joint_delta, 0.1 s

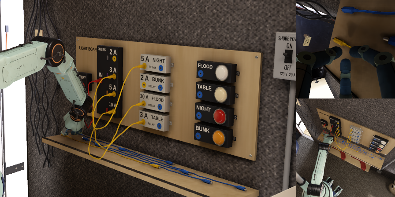R joints -33 63 69 85 33 56, 508 540 41, 10 78 -62, -8 -62 -78, 14, tips 0 -15 146, 14 8 147, -13 7 147. Torso joints 246. Base. Camera -320 -1475 583, 52 84 -18, 85 -52 2

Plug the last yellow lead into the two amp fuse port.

R500500500501500499501t500500500i500500500m500500500 B500500500
